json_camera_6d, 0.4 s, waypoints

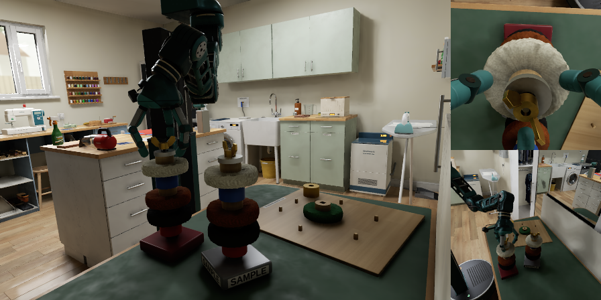R -138 -4 650, 3 98 18, 90 -11 43, 72, tips 0 -44 153, 39 22 152, -39 22 152. Base. Camera 352, -5 -98 -18
{"arm": {"position": [-0.138, -0.004, 0.650], "rotation": [-0.444, -0.147, 0.884, 0.895, -0.107, 0.432], "gripper": 0.072, "thumb": [0.000, -0.044, 0.153], "index": [0.039, 0.022, 0.152], "middle": [-0.039, 0.022, 0.152]}, "base": [0.000, 0.000, 0.000]}

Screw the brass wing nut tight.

{"arm": {"position": [-0.136, -0.010, 0.649], "rotation": [-0.444, -0.147, 0.884, 0.895, -0.107, 0.432], "gripper": 0.072, "thumb": [0.000, -0.044, 0.152], "index": [0.038, 0.023, 0.153], "middle": [-0.038, 0.022, 0.152]}, "base": [0.000, 0.000, -0.001]}
